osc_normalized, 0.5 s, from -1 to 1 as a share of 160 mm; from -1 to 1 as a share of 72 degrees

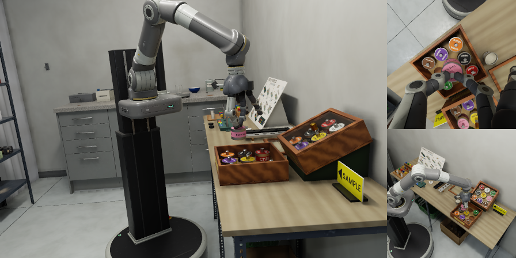R 660 125 190, -1 0 -100, -38 92 1, 7, tips 0 -15 175, 30 126 156, 0 15 177, -30 126 156. Base. Camera 1551 -577 439, -85 48 -23, 51 86 -8

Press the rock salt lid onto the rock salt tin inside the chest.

[0.530, -0.131, -0.127, 0.000, -0.006, -0.036, 1.00, 0.000, 0.000, 0.000, 0.000, 0.000, 0.000, 0.000, 0.000, 0.000, 0.000, 0.000, 0.000, 0.000, 0.000, 0.000]
